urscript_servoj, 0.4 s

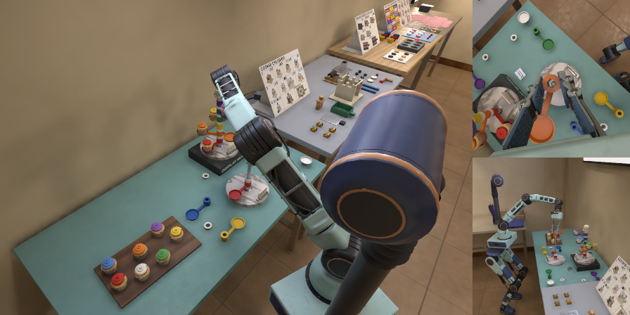R joints -36 47 -60 68 13 82 85, 592 -70 321, -7 -43 -90, -98 17 0, 28. Torso joints 327. Base. Camera -187 472 996, 65 -40 -64, -49 -87 4
servoj([-0.6234, 0.8213, -1.0439, 1.1817, 0.2351, 1.4343, 1.4895])
rq_move(203)
set_torso([0.327])
set_base([0.000, 0.000, 0.0000])

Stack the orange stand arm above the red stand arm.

servoj([-0.6299, 0.8331, -1.0310, 1.2313, 0.2477, 1.3772, 1.4975])
rq_move(254)
